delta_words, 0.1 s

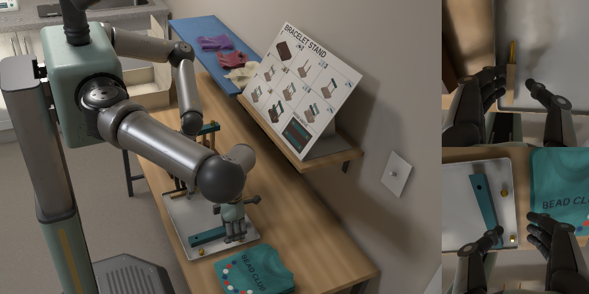R 63 1012 865, 0 100 0, 38 0 -92, 40, tips 0 -30 145, 23 28 147, 0 28 146, -23 28 147. L -92 1084 1115, 0 100 0, 39 0 -92, 34, tips 0 27 145, 23 -25 146, 0 -25 146, -23 -25 146. Base. Camera 1113, 2 61 79, 100 -3 0

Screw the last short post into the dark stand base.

R right 0 tipaway 0 close 1t500500500i500500500m500500500r500500500 L down 3 near 1 open 1t500501500i500501500m500500500r500500500 B500500500
